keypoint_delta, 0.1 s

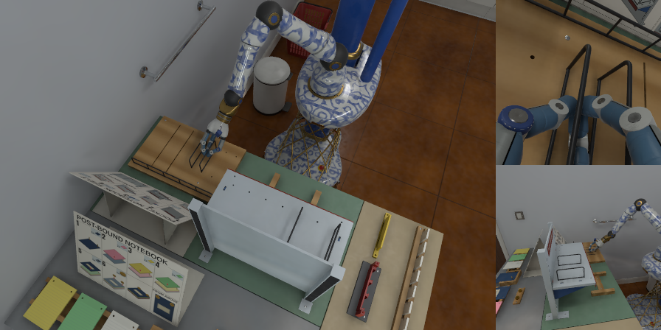R -162 1212 721, -44 65 -62, -81 1 59, 1, tips 0 -9 147, 7 4 147, -7 4 147. Base. Camera 1264, 0 88 48, 100 -1 0

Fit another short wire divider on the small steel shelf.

R500500500496500503504500497t500504500i497498499m502499499 B500500500
